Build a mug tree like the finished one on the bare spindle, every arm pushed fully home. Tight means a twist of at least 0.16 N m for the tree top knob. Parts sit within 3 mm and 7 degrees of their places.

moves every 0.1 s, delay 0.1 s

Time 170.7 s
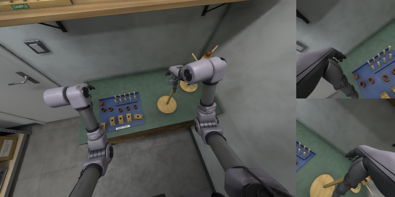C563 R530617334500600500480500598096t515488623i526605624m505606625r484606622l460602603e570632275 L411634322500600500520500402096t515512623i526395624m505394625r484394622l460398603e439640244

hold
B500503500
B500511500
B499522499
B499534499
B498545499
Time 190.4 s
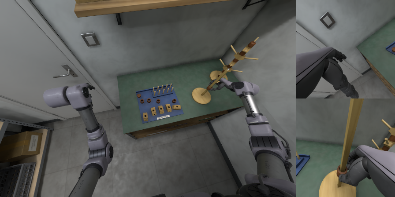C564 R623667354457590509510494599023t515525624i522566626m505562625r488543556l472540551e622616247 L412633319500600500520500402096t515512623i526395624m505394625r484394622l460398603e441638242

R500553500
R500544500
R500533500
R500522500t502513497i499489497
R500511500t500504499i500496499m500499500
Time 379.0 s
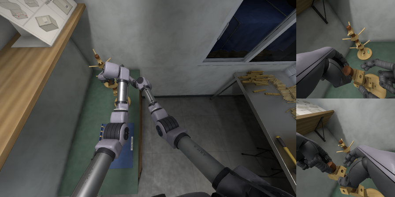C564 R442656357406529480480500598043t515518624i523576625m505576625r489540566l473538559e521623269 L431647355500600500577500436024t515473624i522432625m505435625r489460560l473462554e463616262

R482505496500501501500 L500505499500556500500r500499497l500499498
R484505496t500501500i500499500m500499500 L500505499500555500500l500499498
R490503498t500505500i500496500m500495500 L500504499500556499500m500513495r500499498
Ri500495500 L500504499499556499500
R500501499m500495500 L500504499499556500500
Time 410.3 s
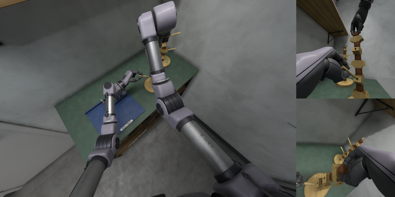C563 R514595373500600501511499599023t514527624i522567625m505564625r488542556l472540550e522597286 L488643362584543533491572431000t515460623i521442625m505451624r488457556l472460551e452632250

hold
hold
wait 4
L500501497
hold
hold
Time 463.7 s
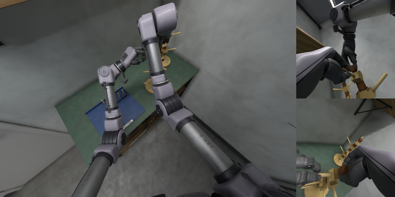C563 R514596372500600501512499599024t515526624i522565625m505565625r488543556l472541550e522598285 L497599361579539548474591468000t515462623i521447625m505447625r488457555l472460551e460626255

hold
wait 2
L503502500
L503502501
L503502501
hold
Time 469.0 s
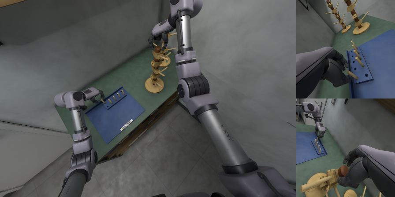C563 R514595372500600500407500537043t516517624i523576626m505576625r489540566l473538560e542582297 L414664326504600506446507416022t515472624i522434625m505434625r489460566l473462559e425640233

R499501501500551500500 L501519501
R500500500500553500500 L501511500t500496500i500504500m500505500
R499500500500554500500 Lt500497500i500504500m500505500
R499500501500554499500 Lt499497500i500504500m500505500
R499500501500548499500 Lt499497500i500504500m500505500
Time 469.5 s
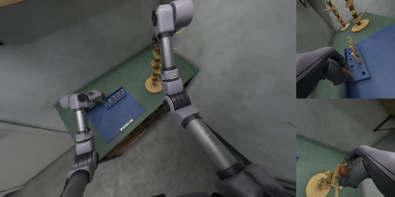C563 R514595373499600500472500596043t516517624i523576626m505576625r489540566l473538560e530597289 L414670326504600506447507416011t516467624i522440625m505442625r489460566l473462559e426641232

R499499501500528499500 Lt500496500i500504500m500505500
R500500500500511499500 Lt500496500i500504500m500505500
Lt500496500i500505500m500504500
Lt500498499i500501499m500501499
Lt501491497i500503498m500503498r500500499l500500499
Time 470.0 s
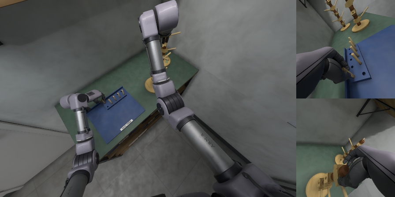C563 R514595373499600500507500600043t516517624i523576626m505576625r489540566l473538560e522596286 L414670326504600506447507416003t515464625i521444626m505447626r489460566l473462559e426641232

Lt502485494i500506497m500506496r500500497l500500497
Lt502483494i499508497m500507496
Li499509497r500500497
Rt499503500i500497500m500498500 L500497500t501487495i499511496m500504498r500500497l500500498
R502500501t499505500i499494500m500495500 L500489500i499512496m500502500l500500498
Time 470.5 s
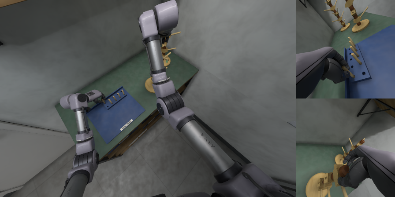C563 R514595373500600500507500600043t516517624i523576626m505576625r489540566l473538560e522596286 L414670326504600506447507416000t515460623i521443626m505452623r489460562l473462556e426641232

R503499501 L499480501i499513495m500501500r500500497l500500498
R503499501t500505500i499494500m500495500 L499475501t502487495r500499497l500499498
Rt500504500i499494500m500495500 L502473502500501499500
Rt500504500i499494500 L508474505502501495500r500499498l500499498
Rt500499500m500495500 L515474511505501491500
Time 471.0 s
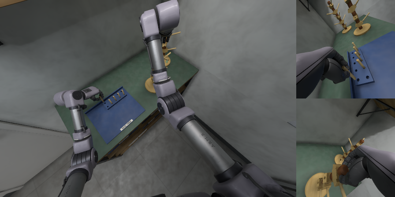C563 R515595373500600500507500600029t515524625i522568626m505569625r489540566l473538560e523596286 L415659327505600506446508416000t515460623i521443625m505452623r488459558l473461553e425639234

Ri500499499m500495500 L522471515507502487500r500499498l500499498
Ri500499499 L528468518508503484500
Rt501509498i499493498m500498499 L531472519508503483500
R500502499t502522495i499488497m500494497r500500497l500500498 L535480519508503483500
R500504499t502525493i499486496m500492496 L539487520508503483500i499513495m500500501r500499500l500499499
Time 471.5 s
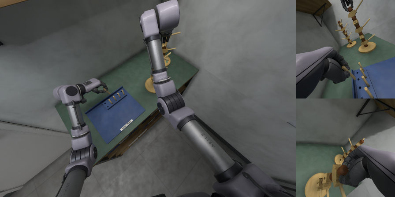C563 R515595373500600500507500600027t515523624i522566625m505565625r489540566l473538560e523596286 L429645335530594518448531421000t515460623i521443625m505452623r488458556l472460551e425637238

R500505498i499486496m500491496r500500497l500500497 L541493521508503483500
R500508498t503525492i499484496m500489496r500500497 L543497521508502482500
R500509498t504528491i499482495m500488495r500500497l500500498 L545499520508502482500
R500510497t504530489i498481494m500487494l500500498 L547500518508502482500
R499511497r500500497l500500498 L547500517508501483500
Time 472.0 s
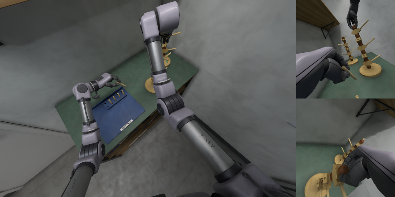C563 R515595373500600501507499600024t514526624i522566626m505565624r489540561l473538556e523597286 L452641347557577528458557429000t515460623i521443625m505452624r488457556l472460550e434637242

Rm500487495l500500498 L548502517508502483500
Rt504529490r500501497l500501498 L549504516508503483500
L549504517507502484500
R500511498r500501498l500501498 L546505515506501485500
L539506513504501489500
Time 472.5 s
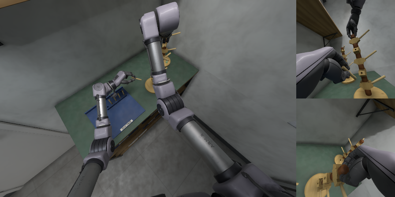C563 R515595373500600502507498600024t514526624i522566626m505565624r488541557l473538553e523598285 L478641356578553534475575439000t515460623i521443625m505452624r488457556l472460550e445635246

L529506510502500493500
Rt505529490r500501499l500501499 L518505506
L510505502
hold
L500501499t503487495i499514494m500499500
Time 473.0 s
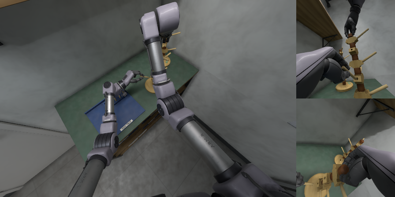C563 R515595373500600502507498600024t514526624i522566626m505565624r488542556l472540551e523598285 L489643360582545535482579441000t515460623i521443625m505452624r488457556l472460550e451631251

hold
hold
hold
Lt502488496m500498502
Lt502492498i499511496m500496502
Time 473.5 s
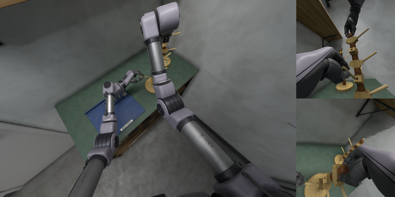C563 R515595373499600502507498600024t514526624i522566626m505565624r488542556l472540551e523598285 L489643361582545535482579441000t515460623i521443625m505452623r488457556l472460550e451630251

hold
Lt502491497
Lm500497502
hold
hold
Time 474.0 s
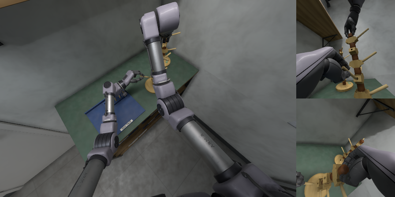C563 R515595373499600502507498600024t514526624i522566626m505565624r488542556l472540551e523598285 L489643361582545535482579441000t515460624i521443626m505451624r488457556l472460550e451630251

L499501497
hold
hold
hold
L504507501502500496500
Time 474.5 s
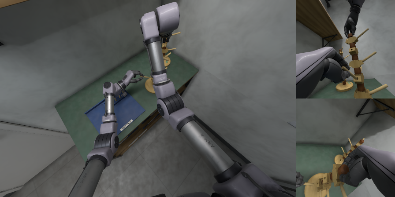C563 R515595373499600502507498600024t514526624i522566626m505565624r488542556l472540551e523598285 L489643360582545535482579441000t515460624i521443626m505450625r488457556l472460550e451631251

L507511504503500492500
Rt506529489l500501499 L508510504
L506506503
L505504501
L502502501500500500500
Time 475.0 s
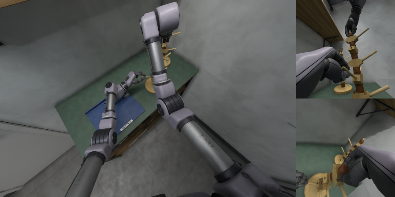C563 R515595373500600502507498600024t514526624i522566626m505565624r488542556l472540551e523598285 L492646362585538536488582444000t515460624i521443626m505450625r488457556l472460550e449626256

L501501500
L500500500
L500501500500499499500
L501502499501498499500
L502505495504495498500
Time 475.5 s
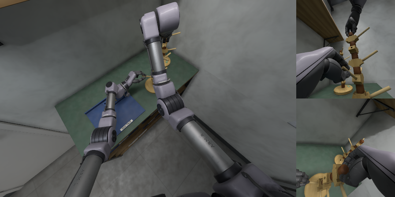C563 R515595373500600502507499600024t514526624i522566626m505564624r488542556l472541550e523598285 L493646363585537537489582444000t515460624i521443626m505450625r488457556l472460550e449624257

L503506491506493497500
L504507491506493497500i499512495m500499500
L504505493505494497500t502490497i499513495
L502503496
Lm500498501
